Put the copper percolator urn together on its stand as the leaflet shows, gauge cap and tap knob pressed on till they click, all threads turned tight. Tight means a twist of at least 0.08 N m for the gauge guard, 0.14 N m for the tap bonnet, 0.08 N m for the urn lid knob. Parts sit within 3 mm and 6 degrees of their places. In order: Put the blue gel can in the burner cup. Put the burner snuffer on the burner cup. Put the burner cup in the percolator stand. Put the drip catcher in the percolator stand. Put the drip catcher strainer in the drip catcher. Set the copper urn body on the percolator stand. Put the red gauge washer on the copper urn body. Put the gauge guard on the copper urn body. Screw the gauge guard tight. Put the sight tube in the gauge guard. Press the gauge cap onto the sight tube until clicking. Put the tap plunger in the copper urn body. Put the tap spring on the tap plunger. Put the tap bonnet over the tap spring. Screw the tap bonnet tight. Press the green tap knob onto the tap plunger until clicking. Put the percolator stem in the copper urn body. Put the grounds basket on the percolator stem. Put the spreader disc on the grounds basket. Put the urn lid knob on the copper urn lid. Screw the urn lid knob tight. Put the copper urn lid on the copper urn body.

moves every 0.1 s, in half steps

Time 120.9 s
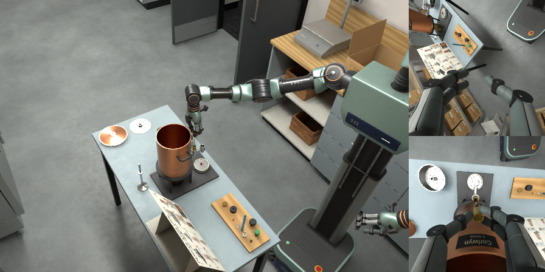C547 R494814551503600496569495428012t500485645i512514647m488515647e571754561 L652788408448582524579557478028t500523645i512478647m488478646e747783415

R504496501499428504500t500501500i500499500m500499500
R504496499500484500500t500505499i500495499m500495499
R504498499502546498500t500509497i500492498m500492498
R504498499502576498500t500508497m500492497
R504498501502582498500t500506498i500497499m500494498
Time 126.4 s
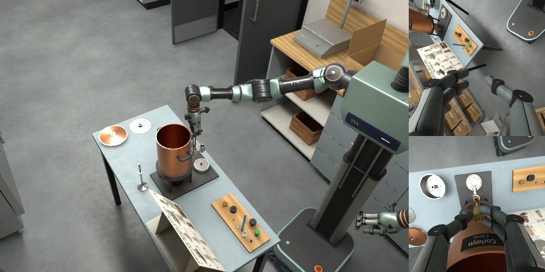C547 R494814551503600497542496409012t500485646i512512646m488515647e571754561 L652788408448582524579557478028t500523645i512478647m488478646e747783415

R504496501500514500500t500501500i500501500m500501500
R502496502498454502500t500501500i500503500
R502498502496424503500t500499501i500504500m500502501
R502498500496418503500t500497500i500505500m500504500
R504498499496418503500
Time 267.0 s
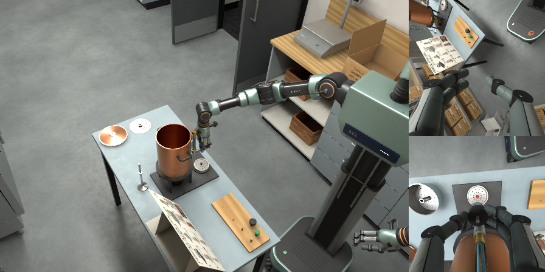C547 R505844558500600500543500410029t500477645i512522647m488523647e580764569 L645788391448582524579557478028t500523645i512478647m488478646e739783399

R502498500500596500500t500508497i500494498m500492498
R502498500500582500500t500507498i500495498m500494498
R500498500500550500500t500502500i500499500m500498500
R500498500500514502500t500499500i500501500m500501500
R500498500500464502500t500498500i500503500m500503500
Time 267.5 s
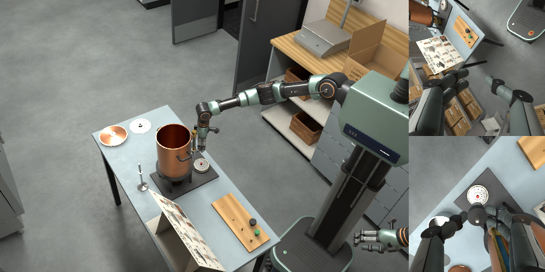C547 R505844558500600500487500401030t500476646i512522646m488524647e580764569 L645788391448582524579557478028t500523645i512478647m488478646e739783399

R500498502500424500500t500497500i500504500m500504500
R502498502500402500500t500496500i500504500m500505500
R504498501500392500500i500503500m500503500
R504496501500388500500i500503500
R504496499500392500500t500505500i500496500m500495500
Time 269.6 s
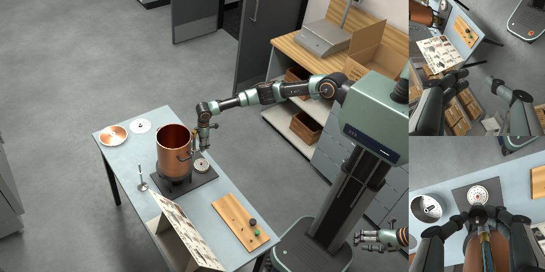C547 R505845558500600500534500406028t500477645i512521646m488523647e580764569 L645788391448582524579557478028t500523645i512478647m488478646e739783399

R500498502500582500500t500506499i500497499m500495499
R500498502500552500500t500502500i500499500m500498500
R500498502500514500500t500499500i500501500m500501500
R500498502500464500500t500498500i500502500m500502500
R500498502500424500500t500496500i500503500m500503500
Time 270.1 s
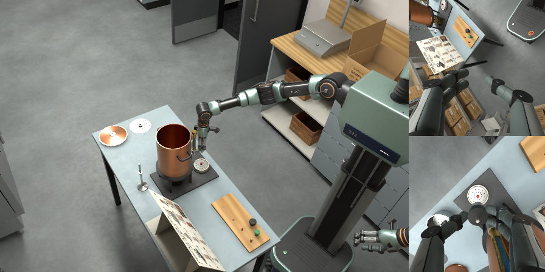C547 R505844558500600500491500400030t500476646i512523647m488524647e580764569 L645788391448582524579557478028t500523645i512478647m488478646e739783399

R502500502500402500500t500496500i500504500m500504500
R502498500500392500500
R504496499500390500500
R504496499500390500500t500505500i500495500m500494500
R504498501500402500500t500506500
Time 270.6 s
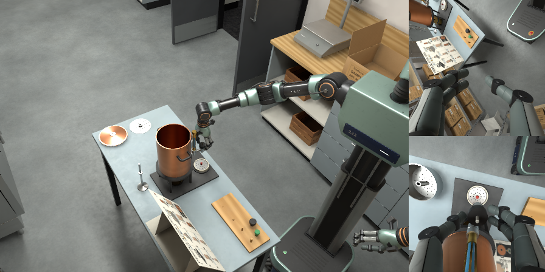C547 R504845558500600500581500441037t500473646i512527647m488527647e580764569 L645788391448582524579557478028t500523645i512478647m488478646e739783399

R502498502500416500500t500506500
R502498500500454500500t500501500i500495500m500499500
R502498500500492500500t500504499i500498500m500496499
R504498499500542500500t500508497i500496498m500493497
R504498499500582502500t500511496i500494498m500490497
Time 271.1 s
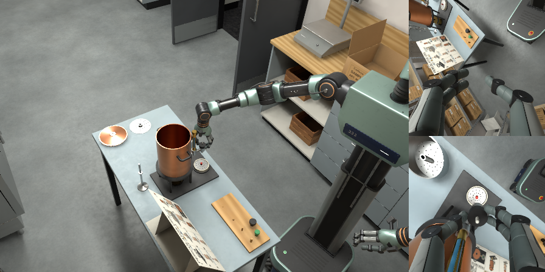C547 R504845558500600500593500463029t500476646i512521647m488523647e580764569 L645788391448582524579557478028t500523645i512478647m488478646e739783399

R502498500500598502500t500509497i500496498m500492498
R502496500500600500500
R502496500500604500500
R502498500500604500500t500509497i500495498m500491497
R500498500500596502500t500510497i500494498m500490497
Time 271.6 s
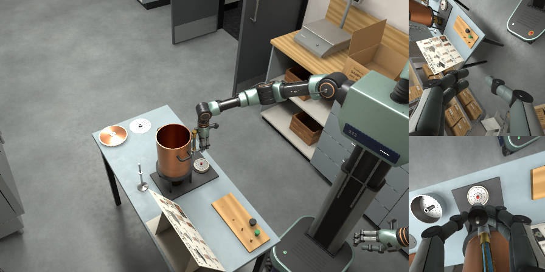C547 R505845558500600500535500406028t500477645i512521646m488524647e580764569 L645788391448582524579557478028t500523645i512478647m488478646e739783399

R500496500500584502500t500508498i500495499m500492498
R500496502500550500500t500503500i500498500m500498500
R498496502500512500500t500499500i500501500m500501500
R498498502500464500500t500498500i500502500m500502500
R498498502500424502500t500497500i500504500m500504500
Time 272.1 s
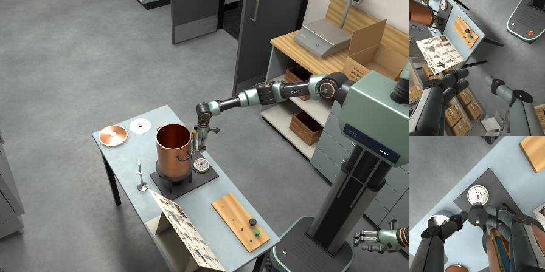C547 R505845558500600500497500400031t500476646i512523646m488525647e580764569 L645788391448582524579557478028t500523645i512478647m488478646e739783399

R500498502498400500500t500496500i500504500m500505500
R504496501500394500500i500503500m500503500
R504496499500390500500
R504498499500392500500t500506499i500496500m500494499
R504498499500400500500
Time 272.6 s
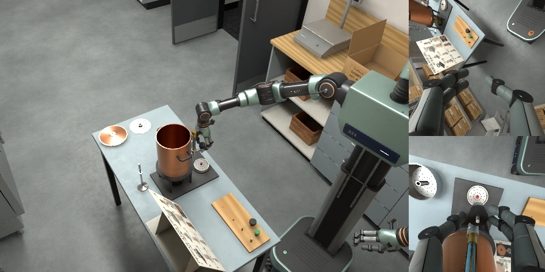C547 R504845558500600500575500434039t500472646i512527646m488528647e580764569 L645788391448582524579557478028t500523645i512478647m488478646e739783399

R504498499500416500500t500506500m500494500
R502498500500452500500t500499500i500495500m500495500
R504498499500492500500t500499500m500501500
R504498499500542500500t500502499i500501500m500499499
R502498502500582502500t500508498i500499499m500497499
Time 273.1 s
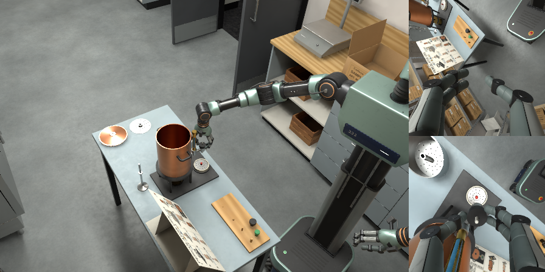C547 R505845558500600500593500464031t500474646i512521647m488524647e580764569 L645788391448582524579557478028t500523645i512478647m488478646e739783399

R502498502500602502500t500512497i500496499m500493499
R502496502500604500500t500510497m500493498
R502496500500602500500t500509497i500493498m500491498
R502496500500602500500t500507498i500494498m500492498
R502496500500596500500t500506498
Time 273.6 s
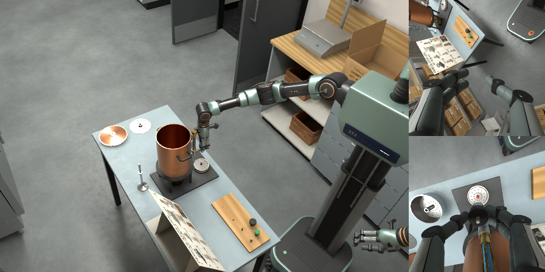C547 R505845558500600500526500403028t500478645i512522646m488524647e580764569 L645788391448582524579557478028t500523645i512478647m488478646e739783399

R500498500500584500500t500505499i500495499m500494499
R500498500500552502500t500502500i500498500m500498500
R500496500500514502500t500499500i500501500m500501500
R500496502500464500500t500499500i500503500m500503500
R500498502500424500500t500497500i500504500m500504500
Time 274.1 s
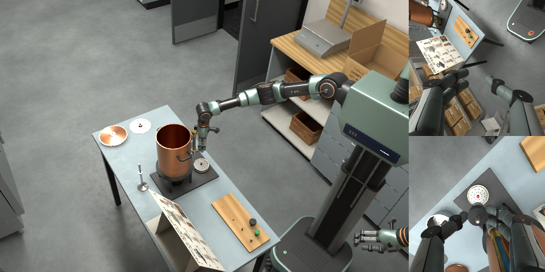C547 R505845558500600500498500400031t500476646i512524647m488525647e580764569 L645788391448582524579557478028t500523645i512478647m488478646e739783399

R502498500500402500500t500496500i500504500m500504500
R504498499500392500500
R504496501500388500500m500501500
R504496501500390500500t500505500i500495500m500495500
R502498500498402500500m500494500
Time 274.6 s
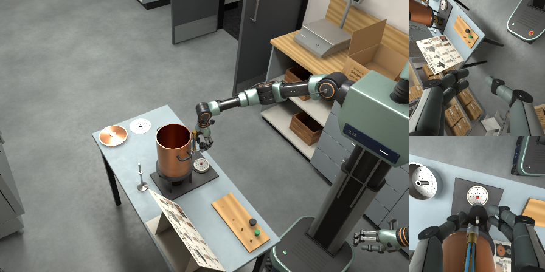C547 R504845558500600500575500434039t500472646i512527647m488528647e580764569 L645788391448582524579557478028t500523645i512478647m488478646e739783399

R502498500498418500500t500506500m500494500
R502498500500450500500t500501500i500494500m500494500
Rt500504499i500498499m500497499
Rt500508497i500496498m500494498
Rt500512496i500494498m500492497
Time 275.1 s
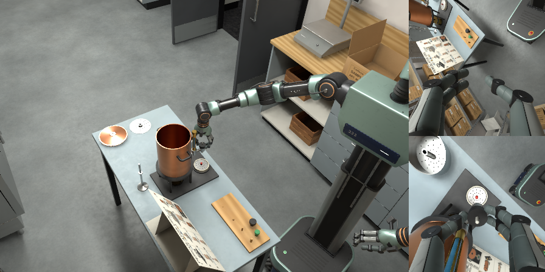C547 R504845558500600500597500477029t500476646i512521646m488523647e580764569 L645788391448582524579557478028t500523645i512478647m488478646e739783399

Rt500513496i500493498m500491497
hold
R504496499500510500500
R504496499500546500500
R504496499500582502500
R504496497500598502500t500510497i500495499m500492498
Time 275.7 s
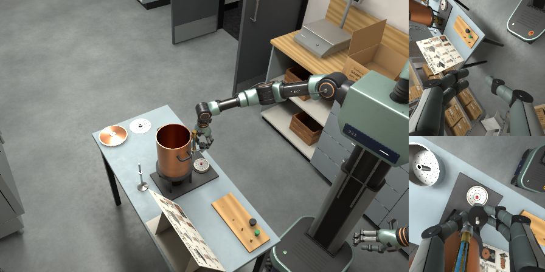C547 R504845559500600500585500447028t500477646i512521646m488523647e580764569 L645788391448582524579557478028t500523645i512478647m488478646e739783399

R502496498500602500500t500508497i500496499m500493498
R502498498500604500500
R500498500500600500500t500509497i500495499m500492498
R500496500500596500500t500511497i500494498m500491498
R500496500500584502500t500508497i500495498m500493498
